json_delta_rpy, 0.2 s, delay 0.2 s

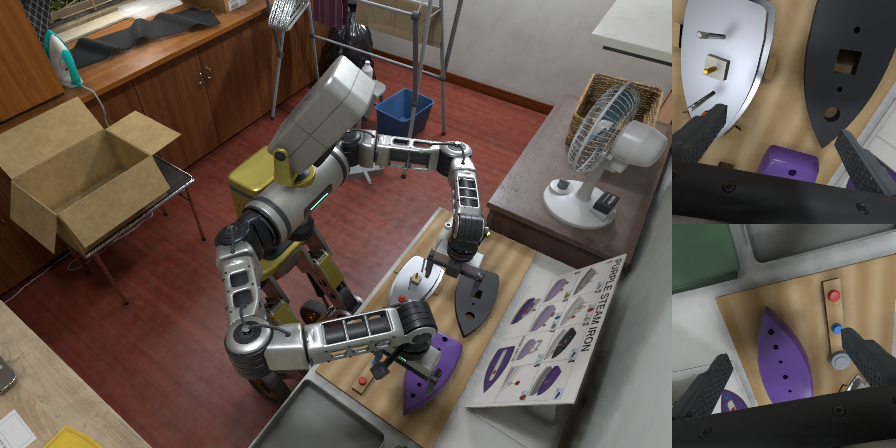R 488 -222 171, 0 0 -100, -100 2 0, 110. L 464 87 117, -1 -1 -100, 100 9 -1, 110. Base. Camera 602 -630 1065, -39 56 -74, 82 57 0

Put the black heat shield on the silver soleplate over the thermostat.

{"left": {"position": {"x": 19.6, "y": 13.0, "z": -22.9}, "rotation": {"roll": 0.1, "pitch": 0.0, "yaw": 1.5}}}
